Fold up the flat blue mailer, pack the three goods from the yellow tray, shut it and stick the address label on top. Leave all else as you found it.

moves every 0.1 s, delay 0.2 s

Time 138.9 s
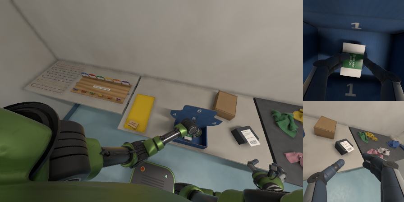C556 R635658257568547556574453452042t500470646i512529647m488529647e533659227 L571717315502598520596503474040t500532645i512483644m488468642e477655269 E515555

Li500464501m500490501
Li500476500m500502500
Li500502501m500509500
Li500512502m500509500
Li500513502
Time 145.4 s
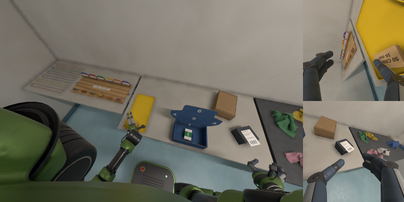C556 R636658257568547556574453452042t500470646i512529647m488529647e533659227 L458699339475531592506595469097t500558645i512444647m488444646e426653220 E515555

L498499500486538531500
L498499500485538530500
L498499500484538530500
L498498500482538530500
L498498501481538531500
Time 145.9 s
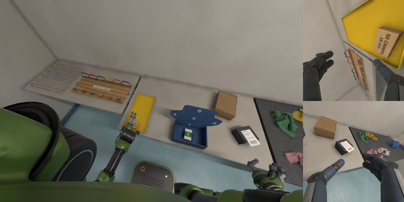C556 R636658257568547556574453452042t500470646i512529647m488529647e533659227 L458699339507544590451580465097t500558645i512444647m488444646e432652215 E515555

L499498501479539531500
L499498502478540531500
L499498502476540531500
L500498502475540531500
L500498502473540530500
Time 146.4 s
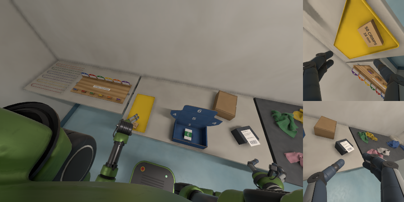C556 R636658257568547556574453452042t500470646i512529647m488529647e533659227 L458699339525570567412545486097t500558645i512444647m488444646e438655221 E515555

L501499502472539530500
L501498503471539529500
L501501503471537528500
L501516502478527520500
L500534500
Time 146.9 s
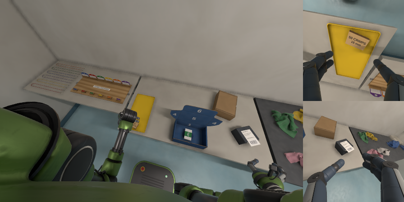C556 R636658257568547556574453452042t500470646i512529647m488529647e533659226 L458699339516595526404509527097t500558645i512444647m488444646e442660238 E515555

L500546499494507505500
L499548498
L500542498
L500536499
L500531499
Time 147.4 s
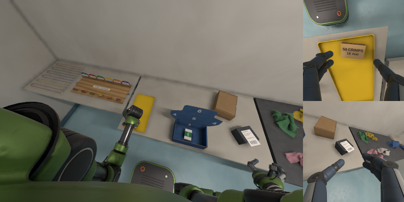C556 R636658256568547556574453452042t500470646i512529647m488529647e533659226 L458710339502600504412499548097t500558645i512444647m488444646e444661246 E515555

L500527499
L500519499
hold
hold
hold
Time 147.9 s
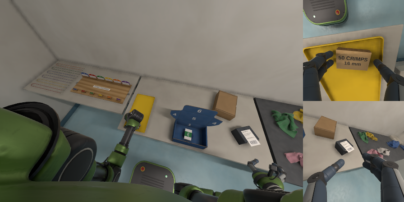C556 R636658256568547556574453452042t500470646i512529647m488529647e533659226 L458723339502600504413499548097t500558645i512444647m488444646e444661246 E515555

L499501499
hold
Lt500495500i500504500m500505500
Lt500487500i500512500m500513500
Lt500487500m500513500
Lt500487500i500513500m500513500
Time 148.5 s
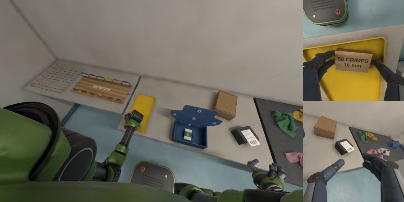C556 R636658257568547556574453452042t500470646i512529647m488529647e533659226 L458723339502600504412500548094t500556645i512444646m488446646e444661246 E515555

Lt500499500i500513500m500499500
Lt500499500i500501500m500502500
Lt500495500i500502501m500505500
Lt500489500i500504501m500509500
Lt500488500i500506501m500510500
Li500507500
Lt500489499i500508500m500512500
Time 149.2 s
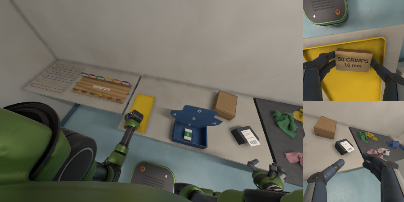C556 R636658257568547556574453452042t500470646i512529647m488529647e533659226 L458723339502600504412500548076t500546645i512453646m488453646e444661246 E515555

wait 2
L500485500
L500469500
L501454500
L503447498
L515447495500501500500
L529449491500502500500
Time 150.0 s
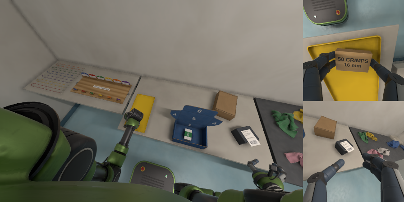C556 R636658256568547556574453452042t500470646i512529647m488529647e533659226 L458717339502600505412499548075t500545645i512453646m488454647e444661246 E515555

L551459487500504500500
L568468483500505500500
L580477480500506500500
L586481478500508500500
L588484477499514500500
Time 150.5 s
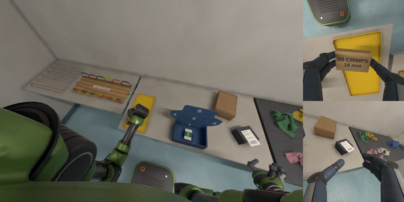C556 R636658256568547556573453452042t500470646i512529647m488529647e533659226 L470699336502600505414499551075t500545645i512453646m488454647e445661250 E515555

L590487477499520499500
L590490478499524499500
L589492479500524499500
L587496480500519499500
L586499481500513499500
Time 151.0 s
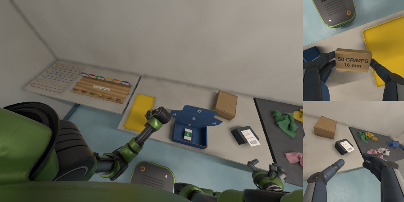C556 R636658256568547556574453452042t500470646i512529647m488529647e533659226 L503694328502600504425499566075t500545645i512453646m488454647e452661259 E515555

L585502482499508499500
L584502482500506499500
L583503482500505499500
L582504483500505499500
L577511485500504499500
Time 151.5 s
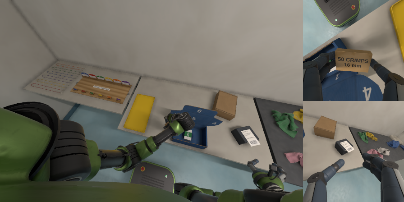C556 R635658256568547556574453452042t500470646i512529647m488529647e533659226 L536693321503600504438499579075t500545645i512453646m488454647e470657266 E515555

L569519487500504499500
L554532492
L538542496
L522542499
L511536499
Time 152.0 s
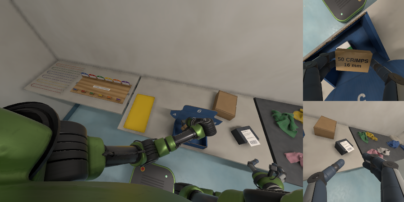C556 R635659256568547556574453452042t500470646i512529647m488529647e533659226 L564699315503600504443498582075t500545645i512453646m488454647e491648269 E515555

L504529500
L500525500
L499517500
hold
L499503500
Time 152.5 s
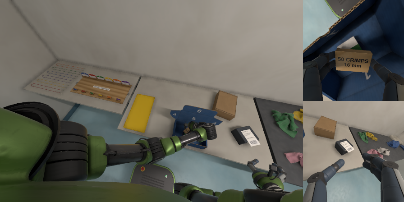C556 R635658256568547556574453452042t500470646i512529647m488529647e533659226 L570713315503600504443499582075t500545645i512453646m488454647e497644271 E515555

hold
hold
hold
hold
hold
hold
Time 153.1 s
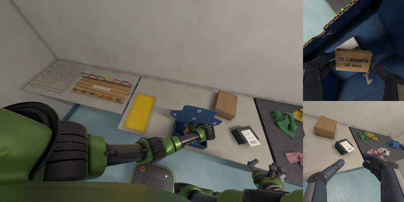C556 R635658256568547556574453452042t500470646i512529647m488529647e533659226 L570715315504600504443499582075t500545645i512453646m488454647e498644271 E515555

L498498499
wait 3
L499499499
hold
hold
L499499499t500495500i500504500m500506500
Lt500501500i500500501m500500501
Lt500501500i500498500m500498500
Lt500502500i500497500m500497500
Lt500503500i500496500m500497500
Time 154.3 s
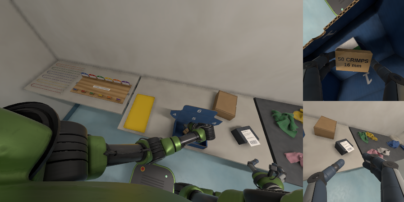C556 R635658256568547556574453452042t500470646i512529647m488529647e533659226 L570715315504600504443499582077t500547645i512452647m488452647e497644271 E515555

Lt500509500i500493500m500493500
Lt500508500i500496500m500495500
Lt500505500
hold
hold
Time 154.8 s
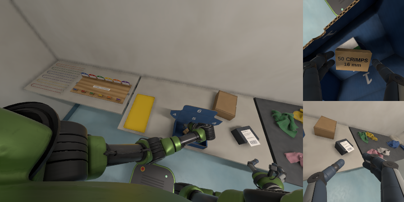C556 R635658256568547556574453452042t500470646i512529647m488529647e533659226 L570715315504600504443499582091t500555645i512446647m488446647e497644271 E515555

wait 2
L499493499
L499483499
L499471498
L498462497
L497455493
L495448488
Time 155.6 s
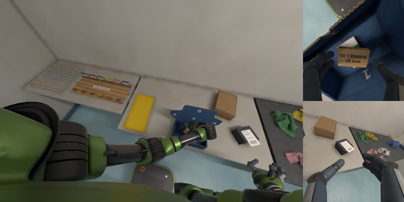C556 R635658256568547556574453452042t500470646i512529647m488529647e533659226 L570710315504600504443499582092t500555645i512446647m488446647e497645270 E515555

L487453490498496493500
L473466497496489480500
L459481506493480469500
L450489511490471464500
L447491513488464464500
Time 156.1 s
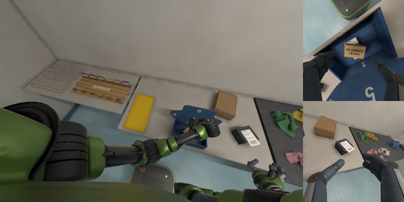C556 R635659257568547557574453452042t500470646i512529647m488529647e532659227 L566694313514599502439507579092t500555645i512446647m488446647e491648269 E515555

L447492512485460466500
L449493511484457469500
L450494511482456472500
L451493511481455474500
L451493511480454476500
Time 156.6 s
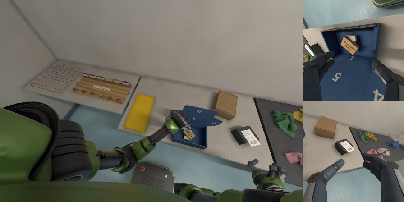C556 R636658256568547557574453452042t500470646i512529647m488529647e533659226 L549691317555583504422550539092t500555645i512446647m488446647e464659264 E515555

L451493511479454478500
L450493511478453480500
L450493512477453481500
L450492512476454481500
L450492512475454482500
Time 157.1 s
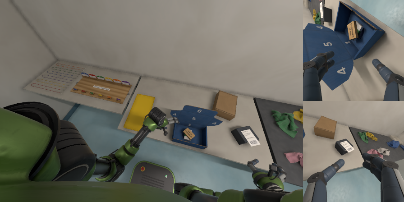C556 R636658256568547557574453452042t500470646i512529647m488529647e533659226 L531688323571567523437574477092t500555645i512446647m488446647e447662254 E515555

L450492512474455481500
L449492512473455481500
L448492513472456480500
L448492513472457479500
L447492514472458478500
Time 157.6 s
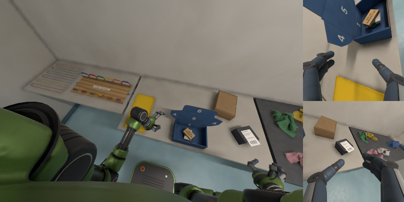C556 R636658257568547556574453452042t500470646i512529647m488529647e533659226 L512685328566562543485567427092t500555645i512446647m488446647e441661243 E515555

L447492514473458476500
L447492515474459474500
L446492514474460472500
L445492515474461471500
L453493512478467475500
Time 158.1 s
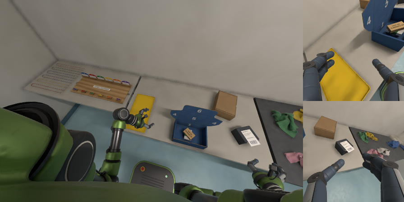C556 R636658257568547556574453452042t500470646i512529647m488529647e533659226 L491682335557561555546532417092t500555645i512446647m488446647e444660235 E515555

L469495508486478483500
L484497504493489491500
hold
hold
hold
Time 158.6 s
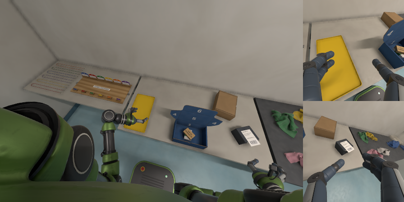C556 R636658257568547556574453452042t500470646i512529647m488529647e533659226 L478680339553560560576498435092t500555645i512446647m488446647e450659233 E515555

hold
hold
L500500499
L501500499
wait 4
B497494500
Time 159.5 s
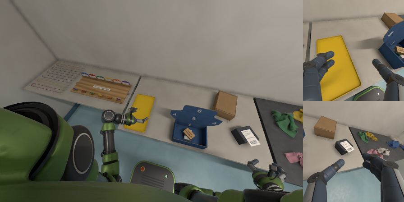C556 R636658257568547556574453452042t500470646i512529647m488529647e533659226 L478680339553560560576497435092t500555645i512446647m488446647e450659233 E515555

B491483500
B484469501
B478458501
B473449501
B470444500
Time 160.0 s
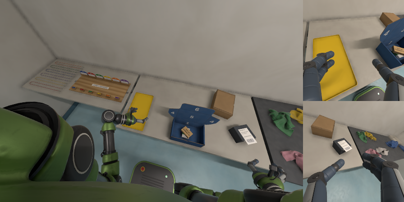C556 R637658255568547556573452452042t500470646i512529647m488529647e534659226 L479680337554560559576497435092t500555645i512446647m488446647e451659232 E515555

B470442501
B471445501
B474450501
B478457500
B483467500
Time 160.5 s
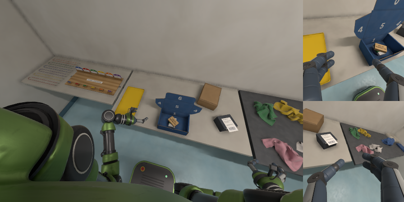C556 R635659257568547557574453452042t500470646i512529647m488529647e530660229 L477680339553560560576498435092t500555645i512446647m488446647e447659236 E515555

B489479500
hold
hold
hold
hold
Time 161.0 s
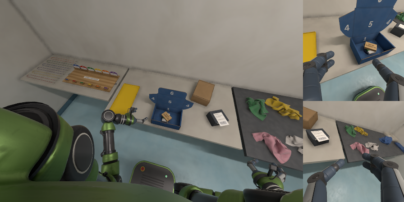C555 R634659257567547557574453452042t500470646i512529647m488529647e531659228 L476680339553560560576498435092t500555645i512446647m488446647e449659235 E515555

hold
hold
hold
hold
hold
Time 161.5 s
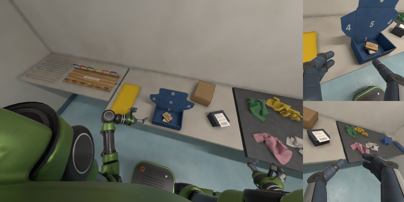C556 R636658257568547556574453452042t500470646i512529647m488529647e533659227 L478680339553560560576497435092t500555645i512446647m488446647e450659233 E515555

R496500503500500501500 Lt500499500i500501500
R487504518498500508500 Lt500491500i500509500m500508500
R476509535497499515500 Lt500488500i500512500m500511500
R464513550495496520500 Lt500488500i500512500m500511500
R456515555495493521500 Lt500488500i500512500m500511500
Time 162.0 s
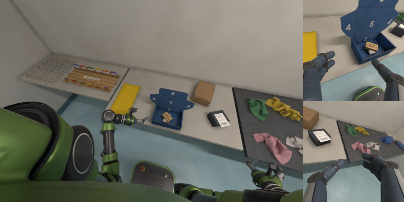C556 R634659259566550556575455452042t500470646i512529647m488529647e533659226 L478680339553560560576497435084t500551646i512450647m488449647e450659233 E515555

R450516556496489520500 Lt500488500i500512500m500512500
R447516555497485517500 Lt500489500i500512500m500512500
R445517553500480514500 Lt500495500i500505500m500506500
R444518550503476512500 Lt500496500i500504500m500505500
R444519547508472510500 Lm500502499
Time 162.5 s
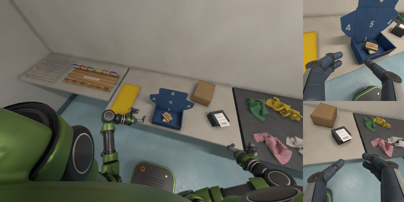C556 R617665280545567559589473463042t500470646i512529647m488529647e533659219 L478680339553560560576497435049t500533646i512468647m488466647e450659233 E515555

R444519546511470509500 Lt500494499i500505499m500505499
R444519547511474508500 Lt500498500i500502500m500502500
R445519549510479508500 Lt500501500
R445519551509485508500 Lt500502500i500499500
R446519552509489508500 L501500502501500499500i500499500
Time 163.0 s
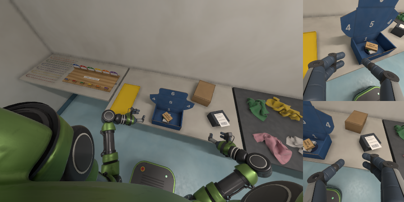C556 R595672299514565575599486494042t500470646i512529647m488529647e535659214 L478680339553560560576497435040t500529645i512472646m488470646e450659233 E515555

R450518555509489509500 L509502519506500496500
R456517558510488510500 L519505539511500492500
R469515564516488509500 L526507556516501489500
R483514570521489507500 L530508565518501487500
R497511574522492505500 L528507569515501489500
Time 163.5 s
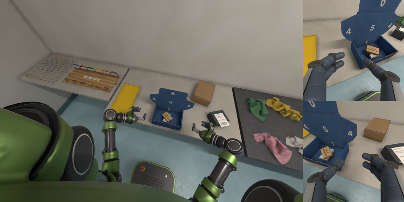C556 R576679320494556582600497509042t500470646i512529647m488529647e541660211 L481681345556554563576498435043t500530645i512471646m488470647e450660236 E515555

R508507576519494503500 L525505571512500491500
R516503576 L520502573
R521500571 L516500570
R517499552 L511499552
R509498531 L508499531
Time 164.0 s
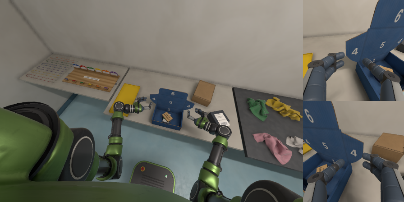C556 R576683348483536592598500518042t500470646i512529647m488529647e554661225 L491683371562535570575500434043t500530645i512471646m488470647e446661255 E515555

R496498515501502500500 L511499511500498500500
R485498509501504500500 L517499500500496500500
R479499507500508500500 L522499495500493500500
R478500506500512500500 L523500493500489500500
R479500504500515500500 L521500492500485500500
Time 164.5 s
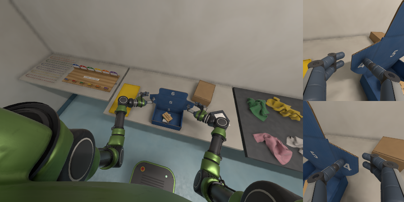C556 R577683359484534593599500517042t500470646i512529647m488529647e560660236 L496683381561534572576500435043t500530645i512471646m488470647e446660267 E515555

R480501500500518500500 L518500490500481500500
R481499498501520500500 L515499489501479500500
R481499496501521500500 L513499488501479500500
R482499496501522500500t500495501 L513499488501479500500t500504501m500504499
R483499496500522500500t500494501m500495500 L512499489500479500500t500506502
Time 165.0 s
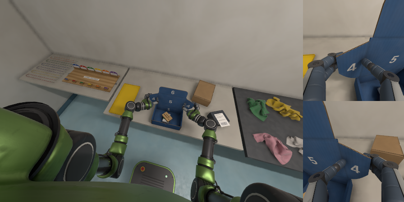C556 R570683361505535594600499495040t500474645i512529647m488533647e555661228 L502683379544535583588500453040t500526644i512471646m488467647e447661257 E515555

R484500496500522500500t500498500m500494499 L512499489500478500500t500501501i500501500m500503499
R484500497500522500500i500496499m500493499 L513499489500478500500t500495499i500505499m500505499
R482501498500521500500t500501500i500495499m500492499 L515500489500478500500t500490498i500508499m500507499
R479499500501520500500 L518499489501480499500t500489497i500509499m500509499
R474498502502516501500i500496499m500493499 L523499489501484499500t500504500i500502500m500504500
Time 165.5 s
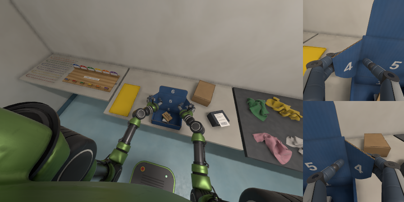C556 R565683360531535588594499467046t500469646i512532647m488532646e552661220 L506683376519535592598501480044t500529645i512468646m488466646e445661250 E515555

R473498504502511501500m500494500 L526498490501490499500
R478498504i500498500m500494500 L521498492t500508502i500498501m500501501
R486498502i500500501 Li500499501m500503500
Ri500501501 Lm500504500
Rm500495499 Lm500505500
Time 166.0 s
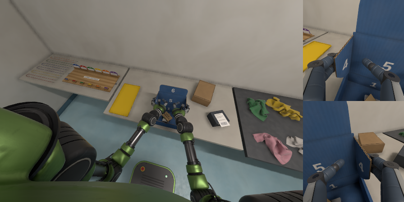C556 R557683361546534582587500451042t500470646i512528646m488529647e553661220 L513683373503535594600500497044t500530645i512470647m488467647e444661250 E515555

Lm500506500
Lm500506499
Li500502500m500506499
Li500502499m500506498
Rm500496499
